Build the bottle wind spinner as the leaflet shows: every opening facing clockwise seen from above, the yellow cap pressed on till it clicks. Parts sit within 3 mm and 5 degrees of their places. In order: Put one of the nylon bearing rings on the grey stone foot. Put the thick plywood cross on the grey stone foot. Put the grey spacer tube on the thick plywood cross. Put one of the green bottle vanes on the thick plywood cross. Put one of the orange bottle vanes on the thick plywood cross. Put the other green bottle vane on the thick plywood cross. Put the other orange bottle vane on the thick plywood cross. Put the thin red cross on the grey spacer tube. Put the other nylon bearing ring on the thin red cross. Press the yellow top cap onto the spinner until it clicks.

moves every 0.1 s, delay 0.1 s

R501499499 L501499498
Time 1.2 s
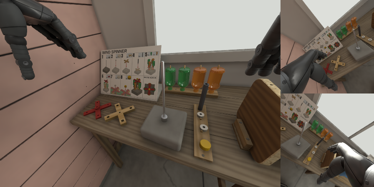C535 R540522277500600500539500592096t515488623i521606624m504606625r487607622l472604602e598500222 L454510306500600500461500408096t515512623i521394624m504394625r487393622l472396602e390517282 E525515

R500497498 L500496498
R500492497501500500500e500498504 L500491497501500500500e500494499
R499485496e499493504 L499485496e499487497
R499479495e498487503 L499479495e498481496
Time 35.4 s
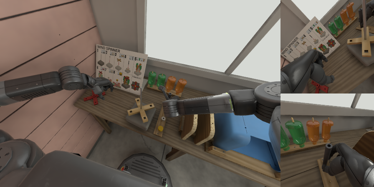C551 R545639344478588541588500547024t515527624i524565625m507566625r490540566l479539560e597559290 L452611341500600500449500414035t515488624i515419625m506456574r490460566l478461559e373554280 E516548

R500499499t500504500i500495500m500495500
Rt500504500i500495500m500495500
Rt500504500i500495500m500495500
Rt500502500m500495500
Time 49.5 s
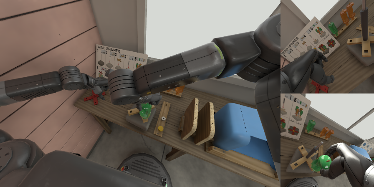C551 R506593312499600500573501569048t515513624i524575625m507575625r490543556l478542551e564524296 L452611341500600500449500414035t515488624i515419625m506456574r490460566l478461559e373554280 E516548

hold
R501503499e499506502
R501507499499499500500e502512504
R501506499
hold
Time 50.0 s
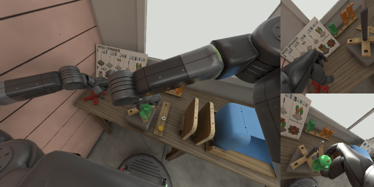C551 R506595312499600499572501569048t515513624i524575625m507575625r490543556l478542551e564526297 L453611340500600500449500414035t515488624i515419625m506456574r490460566l478461559e373554280 E516548

hold
R501500499
hold
hold
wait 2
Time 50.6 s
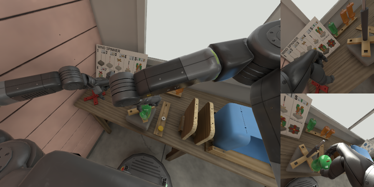C551 R506596312499600499572501569048t515513624i524575625m507575625r490543556l478542551e564527297 L453611341500600500449500414035t515488624i515419625m506456574r490460566l478461559e373554280 E516548

hold
R501499500
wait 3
Rt500507499i500496499m500496499
Rt500499500i500499500m500499500
R501498500i500501500m500501500
Rt500499500i500502500m500502500
R501497499t500499500i500503500m500503500
R501497499t500498500i500503500m500503500
R501496499t500493500i500510500m500510500r500500503l500499503
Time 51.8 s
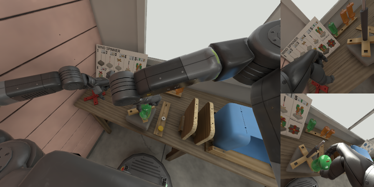C551 R506595312499600499572502569053t515510624i524577625m507577625r490543556l478542551e564527297 L453611341500600500449500414035t515488624i515419625m506456574r490460566l478461559e373554280 E516548

R501495499t500494500i500510500m500510500r500499504
R501487499t500497500r500498507l501498506
R502479501t500501500i499502500m500502500
R506474507501497500500t500500501i499502500m500502500r499500504l500500503
